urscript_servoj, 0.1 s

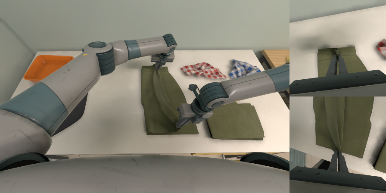R joints 79 50 -118 142 -121 61 -88, 320 -172 892, -9 23 -97, 7 -97 -23, 4. L joints 71 -6 -93 53 57 -76 69, 728 -86 855, 28 11 -95, 7 -99 -9, 8. Torso joints 810. Base. Head 0 60. Camera 123 -2 1518, 50 0 -87, 0 -100 0
servoj([1.3707, 0.8750, -2.0554, 2.4749, -2.1113, 1.0636, -1.5301]) # right
rq_move(246) # right
servoj([1.2335, -0.1096, -1.6274, 0.9279, 0.9937, -1.3264, 1.2026]) # left
rq_move(240) # left
set_torso([0.810])
set_base([0.000, 0.000, 0.0000])
set_head([-0.0007, 1.0458])

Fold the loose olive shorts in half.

servoj([1.3256, 1.0214, -2.0941, 2.4023, -2.1057, 0.8875, -1.7235]) # right
rq_move(250) # right
servoj([1.2219, -0.1421, -1.6664, 0.9029, 0.9438, -1.3132, 1.2025]) # left
rq_move(245) # left
set_base([0.000, 0.000, -0.0005])
